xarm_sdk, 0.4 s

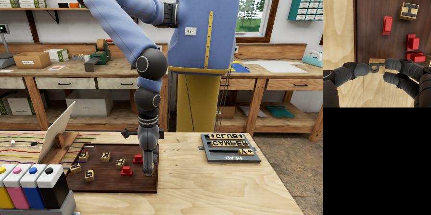R 858 -83 62, 0 0 -100, -97 -24 0, 26, tips 0 -25 159, 15 23 160, -15 23 160. Base. Camera 1360 93 554, -87 -23 -44, -25 97 0
arm.set_servo_cartesian([858.3, -82.7, 61.8, 180.0, 0.0, -75.9])
arm.set_gripper_position(146)
arm.move_thumb(0.0, -25.2, 158.7)
arm.move_index(15.2, 23.4, 160.0)
arm.move_middle(-15.2, 23.4, 160.1)
base.move(0.0, 0.0, 0.0)

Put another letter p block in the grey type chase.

arm.set_servo_cartesian([857.4, -81.5, 63.6, 179.9, 0.0, -75.9])
arm.set_gripper_position(63)
arm.move_thumb(0.0, -18.5, 155.5)
arm.move_index(15.2, 19.0, 158.0)
arm.move_middle(-15.2, 18.8, 158.2)
